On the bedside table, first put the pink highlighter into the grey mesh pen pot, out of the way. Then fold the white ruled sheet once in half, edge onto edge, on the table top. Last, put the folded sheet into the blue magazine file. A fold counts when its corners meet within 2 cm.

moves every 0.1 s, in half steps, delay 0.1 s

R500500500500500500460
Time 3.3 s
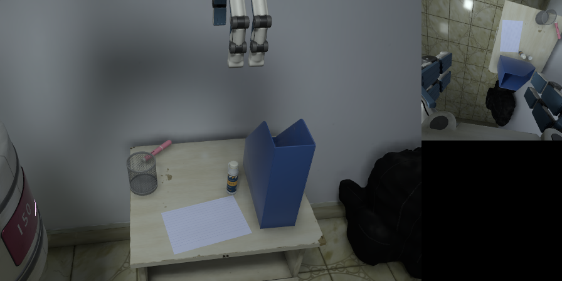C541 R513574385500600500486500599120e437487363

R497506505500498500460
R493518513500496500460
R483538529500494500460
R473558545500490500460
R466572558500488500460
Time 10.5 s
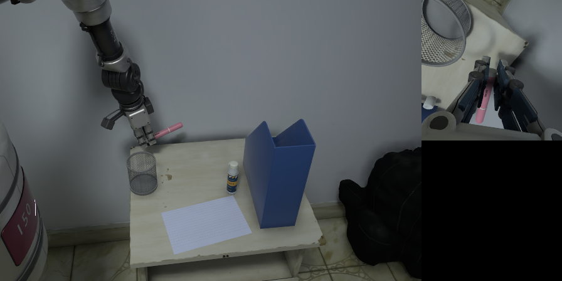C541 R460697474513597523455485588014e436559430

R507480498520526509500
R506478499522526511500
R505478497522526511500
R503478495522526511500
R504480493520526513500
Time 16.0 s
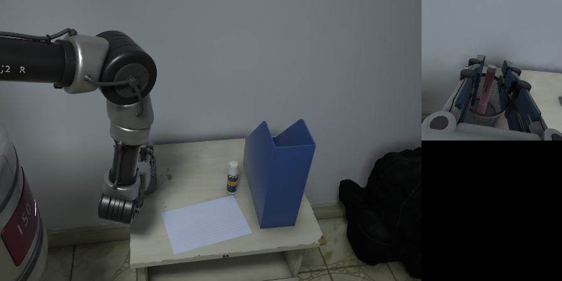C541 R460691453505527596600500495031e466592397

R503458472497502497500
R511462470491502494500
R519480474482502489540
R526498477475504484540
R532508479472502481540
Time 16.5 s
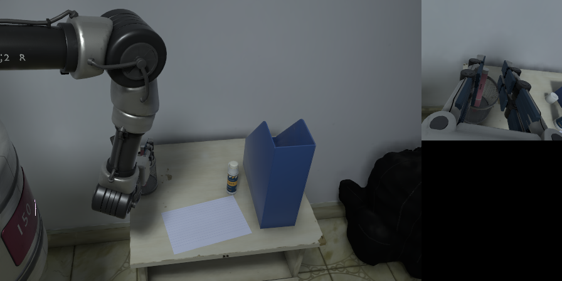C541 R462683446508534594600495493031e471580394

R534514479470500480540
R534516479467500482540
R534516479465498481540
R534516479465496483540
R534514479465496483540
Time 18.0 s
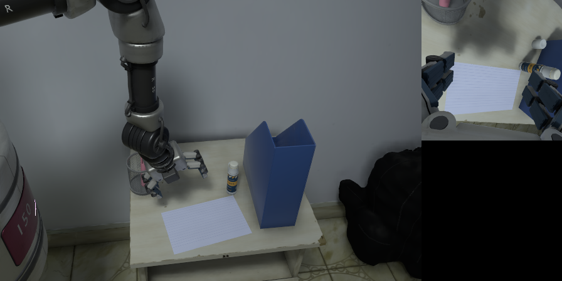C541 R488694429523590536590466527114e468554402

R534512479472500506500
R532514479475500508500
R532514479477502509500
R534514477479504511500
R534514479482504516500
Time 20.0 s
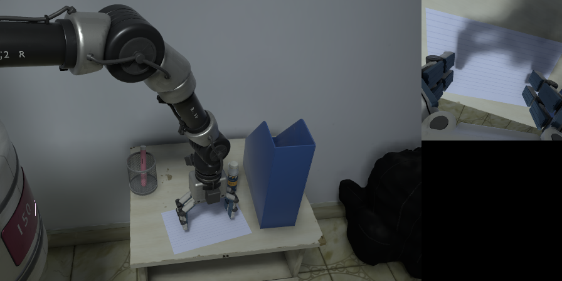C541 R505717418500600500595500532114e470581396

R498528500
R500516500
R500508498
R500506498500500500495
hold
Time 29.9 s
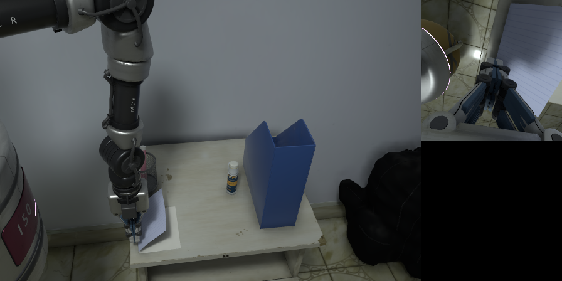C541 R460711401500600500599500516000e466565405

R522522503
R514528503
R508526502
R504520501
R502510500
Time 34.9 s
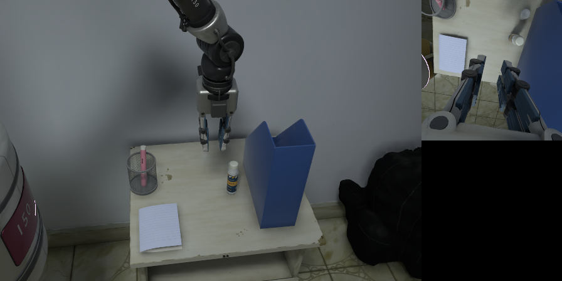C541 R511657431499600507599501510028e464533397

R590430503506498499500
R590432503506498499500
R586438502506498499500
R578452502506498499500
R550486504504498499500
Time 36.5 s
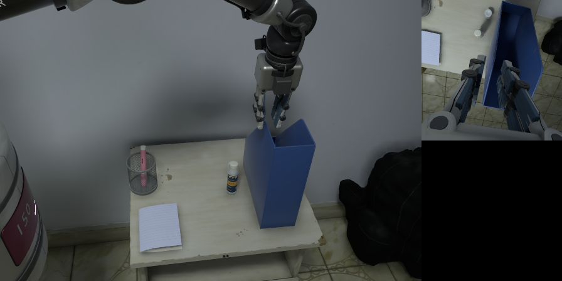C541 R539643432498599513599500512028e473547390

R500558508
R501540506
R499520504
hold
hold
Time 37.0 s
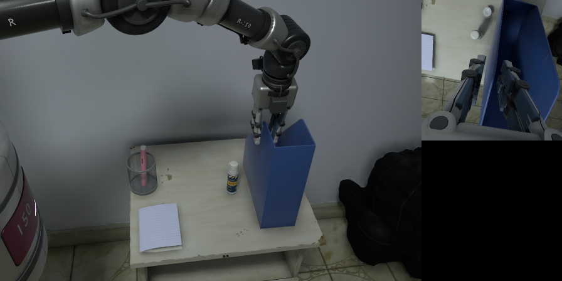C541 R539656434498599513599500512028e474558392

R500498500500500500472
hold
hold
hold
hold
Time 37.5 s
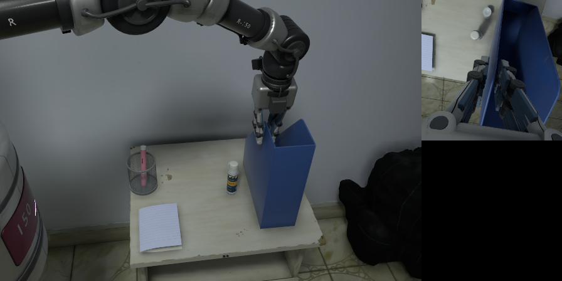C541 R539656435498599513599500512013e474558392

hold
hold
hold
hold
R500496500
R500488500
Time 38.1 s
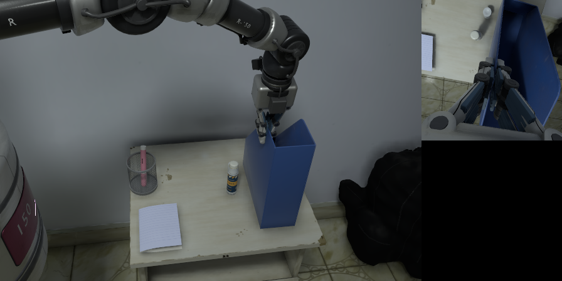C541 R539656435498599513599500512003e474558392

R502474500
R502464500
R502464500
R500472500
R500484500
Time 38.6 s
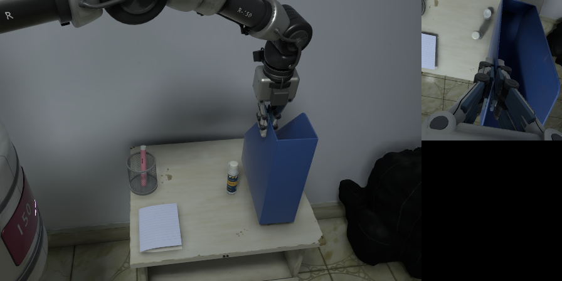C541 R539650435498599513599501512003e474553392

hold
hold
R502498500502500499500
hold
hold
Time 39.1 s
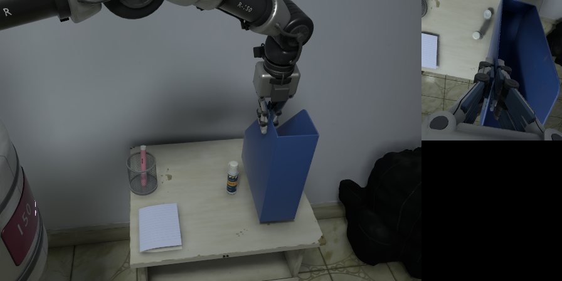C541 R539649435498599514599500512003e473552391

R500480500
R498458500
R498424500
R494406499
R488400497500498498500
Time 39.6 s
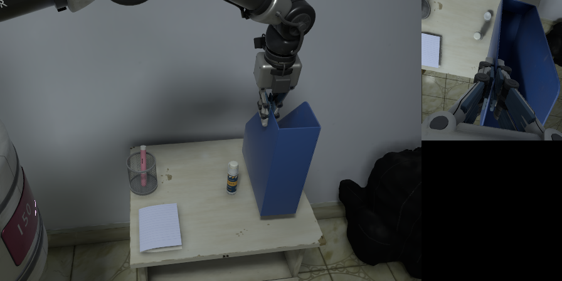C541 R539640434498599514599500512003e472545391

R477410492500496500500
R460428488500494500500
R442446484500490500500
R421466477500488500500
R408482472500486500500
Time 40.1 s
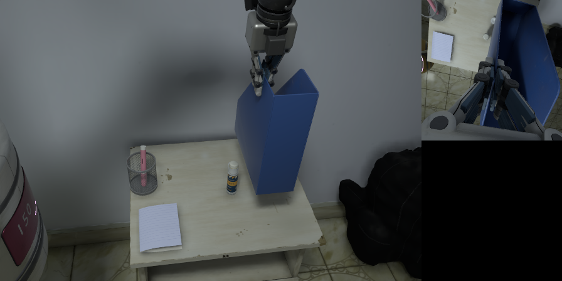C541 R530620432498599514599499517003e465523388

R400496470498484501500
R398502469498484501500
R408516472500486502500
R423530477500488502500
R445548483497492503500
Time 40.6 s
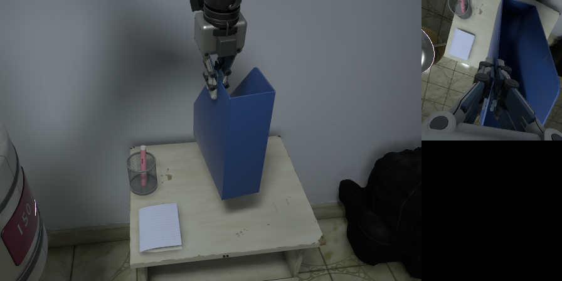C541 R508618425497599514596498529003e452504384

R462566489500494502500
R479584493
R493594496
R500596500
R500592500
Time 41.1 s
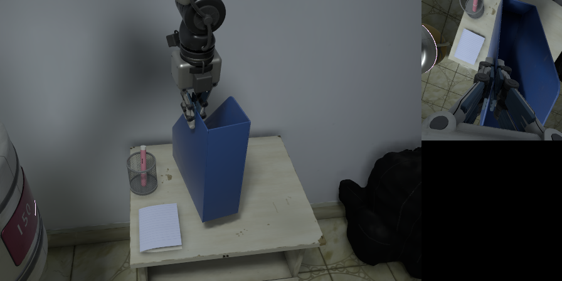C541 R496635422495599514594500534003e455510387

R500572500
R498550500
R502526500
R500514500
R500508500
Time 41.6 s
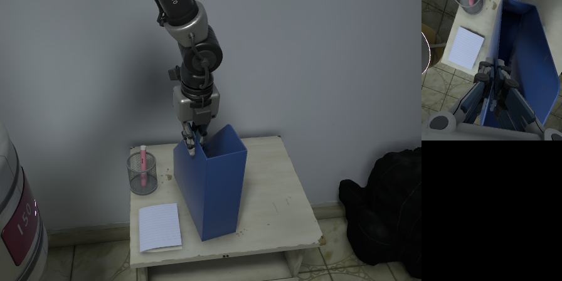C541 R496655422495599513594500534003e462522391

R500506500500500500518
hold
hold
hold
hold
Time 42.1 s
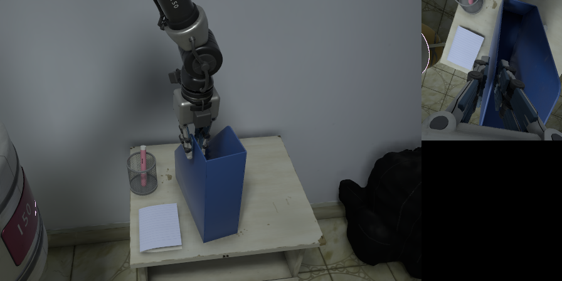C541 R496657422495599513594500534021e463523392

hold
R500496500
R500482498
R501462494
R502436490
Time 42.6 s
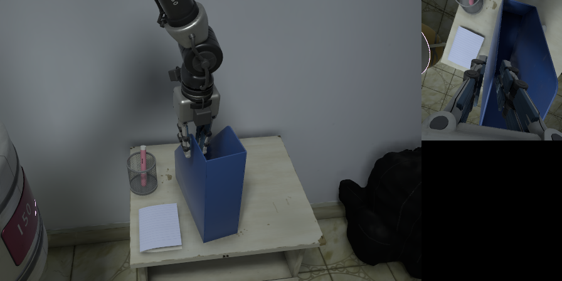C541 R496654422495599513594500534024e462522391

R498422489
R478434490498502500500
R453460491496504499500
R426490492494508501500
R413514495492510500476
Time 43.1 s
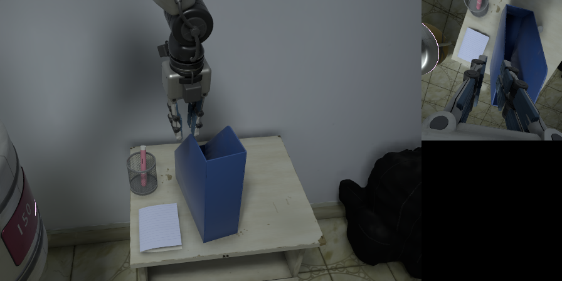C541 R490639419497599512595499532024e454508387

R418538497492508498500
R436554499494508499500
R459574500496508501500
R475592502496506501500
R489602503496506499500
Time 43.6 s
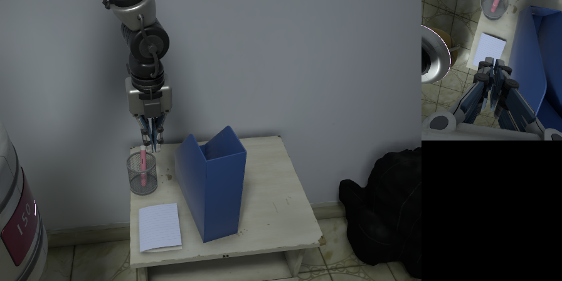C541 R473653419498600506597501525000e451510395

R495604503496506499500
R497606503496506499500
R497606503497504497500
R497604503497504497500
R497604503498504500500
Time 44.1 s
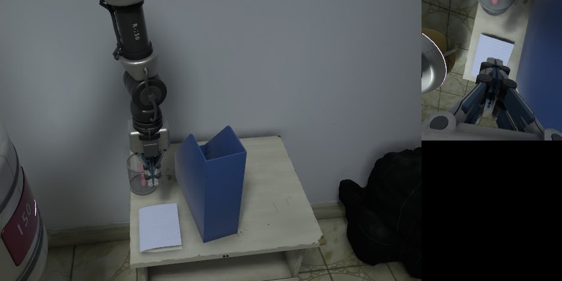C541 R471681419499600502598500520000e459534406

R497602503498504500500
R497592503499506498500
R499568504499504498500
R500542502498502500500
R501518502
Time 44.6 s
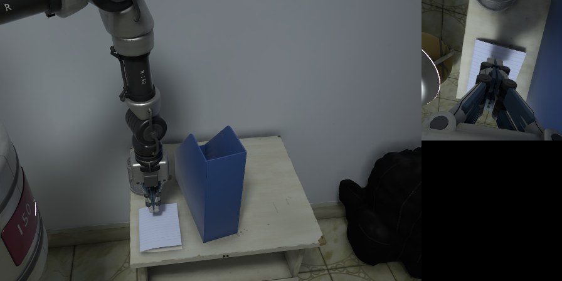C541 R471705420500600501599500516000e461558410

hold
R500500500
hold
hold
R502520500
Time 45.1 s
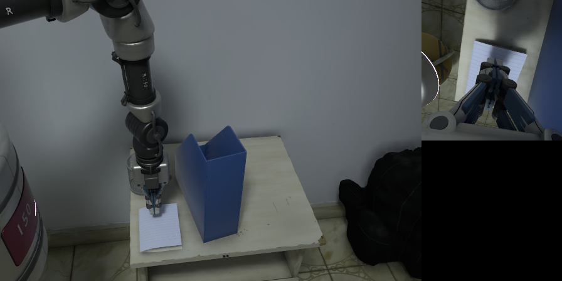C541 R471706420500600500599500516000e461561411

R504540501
R506548501
R508542502
R508536500
R506528501500500498500
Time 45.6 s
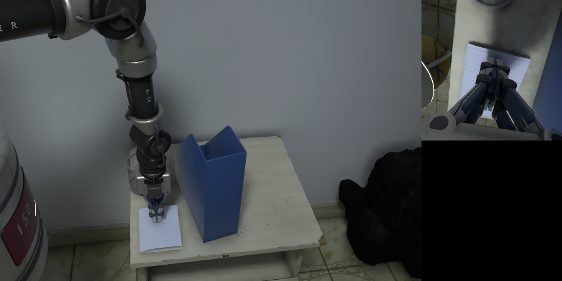C541 R472716420499600500599501516000e461570410

R498514501
R486506499
R474506496
R461506493500502502500
R451506490
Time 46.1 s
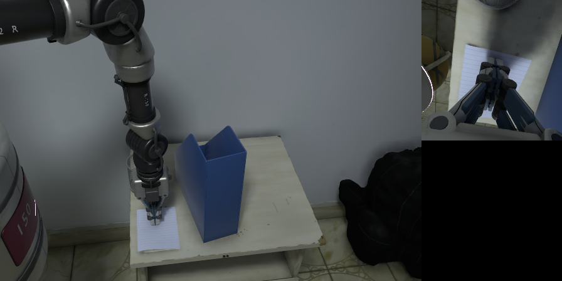C541 R470718420500600500599500516000e460572411

R449506490500502500500
R459506492500502500500
R473502493
R484488496501502496500
R492472500503502488540
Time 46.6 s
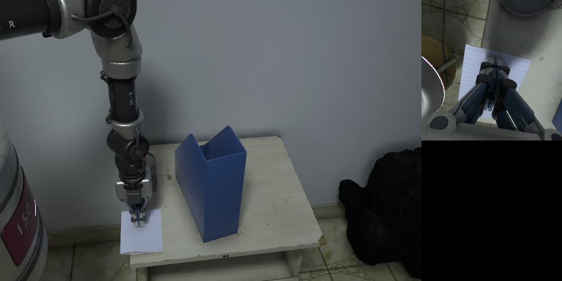C541 R460718418501600500599499514000e457571415

R489466502502504482540
R479476501501506478540
R471490501502506474540
R467498500502506474534
R463502499501502471500
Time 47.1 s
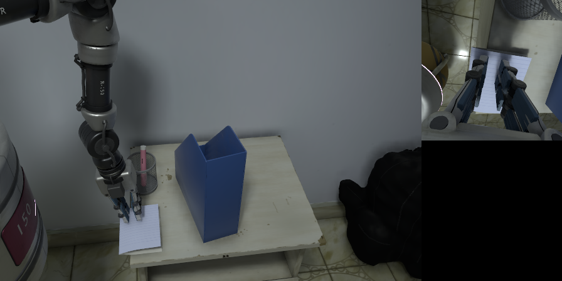C541 R455712419520598502598480509025e448567422

R465502502501500469500
R465504502503496470500
R467504502503494470500
R475502502504492476500
R483500502502494484500
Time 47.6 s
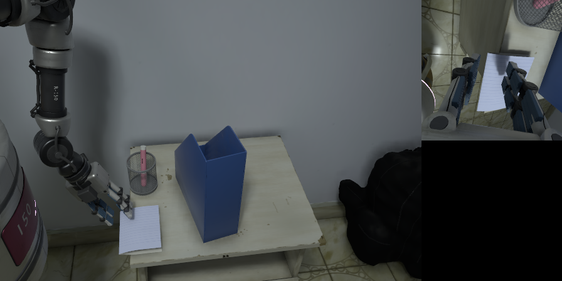C541 R446713419545589505588454511046e425575434

hold
R498500501500500498500
hold
hold
R508516500
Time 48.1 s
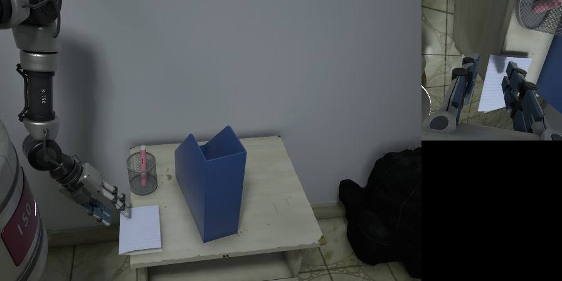C541 R444712419550587507586450512046e418578436

R518532502500498500500
R522536503
R520530503500500500487
R512516501
R508500500500500500472
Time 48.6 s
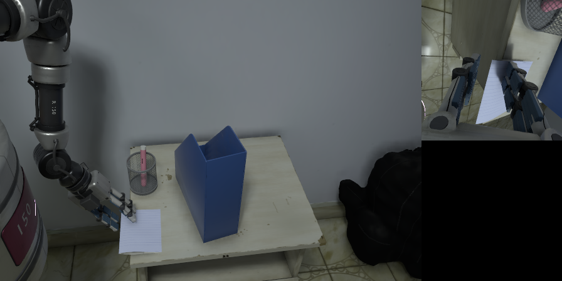C541 R449720420549587507586450512044e423584434

R506490501
R504490501
R502494500
hold
hold
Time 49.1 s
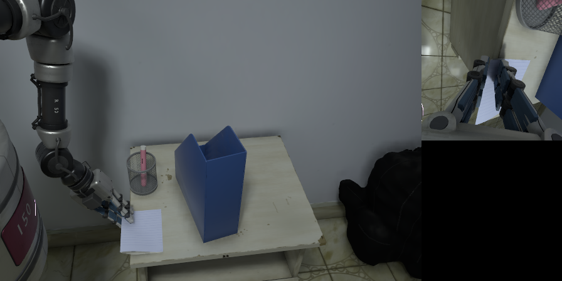C541 R450718420549587507586450513018e424582433

R500500500500500500491
R500500500500500500491
R500500500500500500492
R500500500500500500495
hold
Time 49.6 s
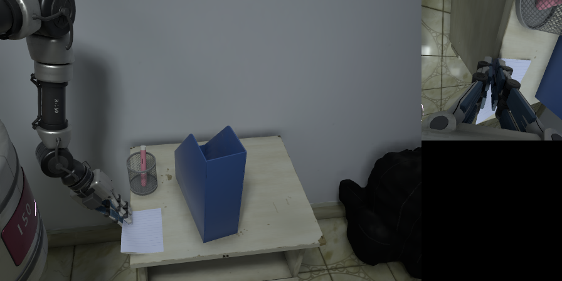C541 R450718420549587507586450513006e424582433

hold
R500502500500500500495
hold
hold
R500500500
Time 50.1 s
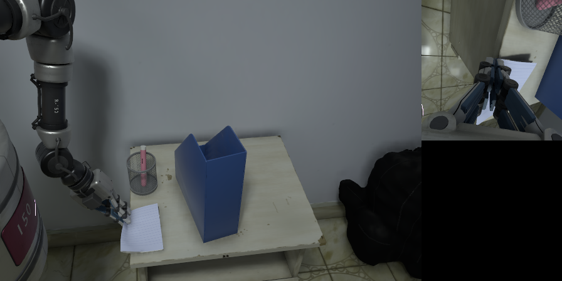C541 R450718420550587507586450513002e424582433

R500496500
R500478500
R500456500
R500434500
R500420502
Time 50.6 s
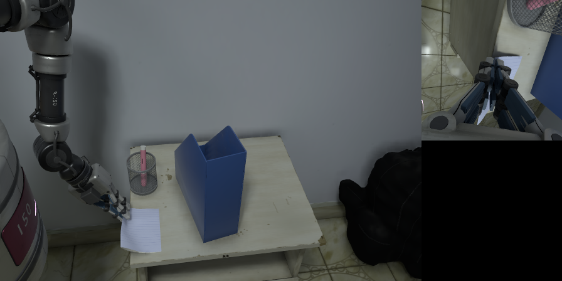C541 R450712420549587507586450513002e425578434

R501406506499500504500
R500398510500500508500
R500396518502502517500
R500400527505502524500
R503402538505500530500
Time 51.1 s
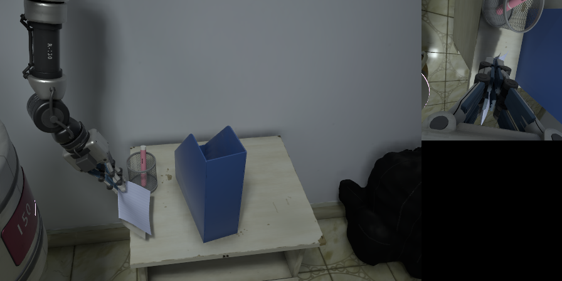C541 R449686423542591508590458511002e428551433

R506408543507498532500
R515414547505496532500
R527418550503494530500
R541422551502492525500
R551428551501492521500
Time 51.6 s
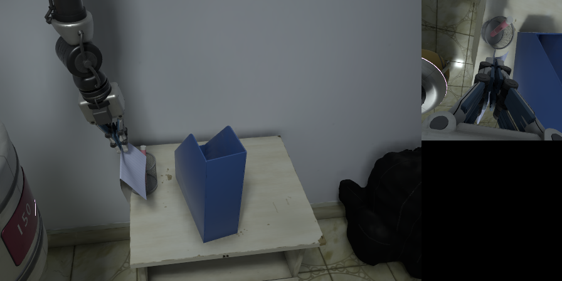C541 R453663435516598513598482513002e435520417

R563434554500492516500
R573438557497492512500
R580444554496490509500
R583444555496488507500
R582446553492488506500
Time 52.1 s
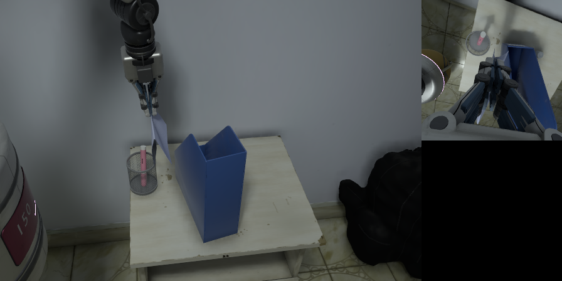C541 R471646449502599512598495522002e441513407

R582448553489488503500
R580450552488488499500
R575452549490488498500
R555464536492492498500
R536478523494494499500
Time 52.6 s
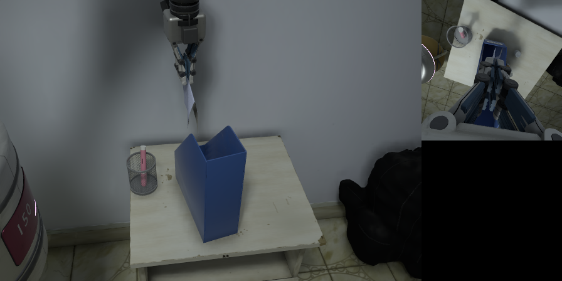C541 R490633461499600503595500532002e447521409

R516492512
R505496505
hold
hold
hold
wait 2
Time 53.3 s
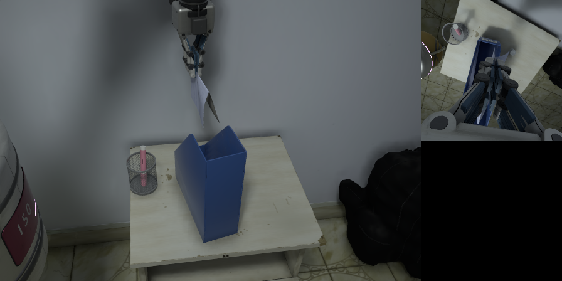C541 R495630464500600500594500534002e448525411

R487504495
R478512489
R482538481
R492570475
R501596469
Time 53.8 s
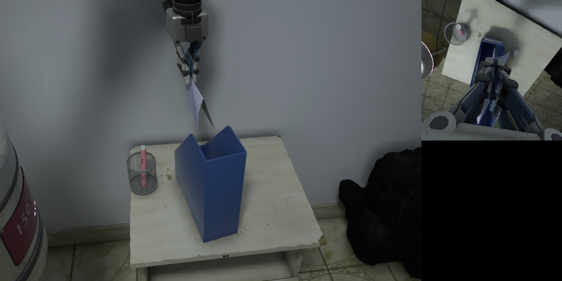C541 R492636461500600500594500534002e447523411

R509602471
R513606472500500498500
R516604477501500494500
R519604488503500488500
R522600501506500483500
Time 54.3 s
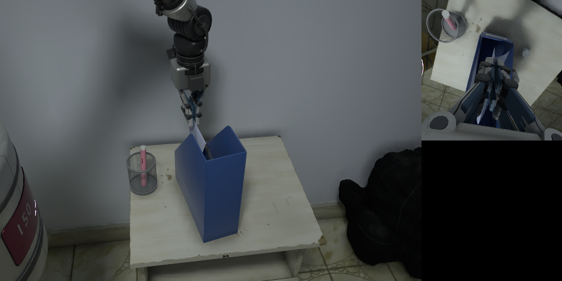C541 R495663454502600501594498534002e454538413

R522590510508500477500
R520578511508500475500
R516566512510500476500
R512562511510500476500
R505558512507498479500
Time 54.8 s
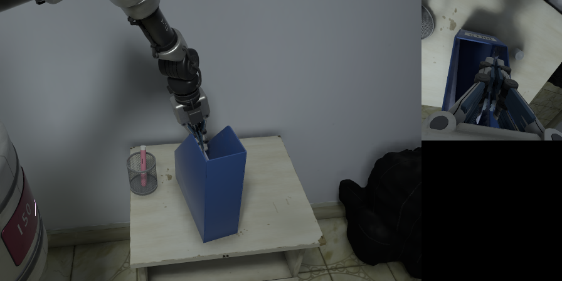C541 R500685456521597507592477533002e455554416

R502554511506498485500
R499546506500500498500
R492536500495500511500
R486522499493500521500
R481514495492500525500
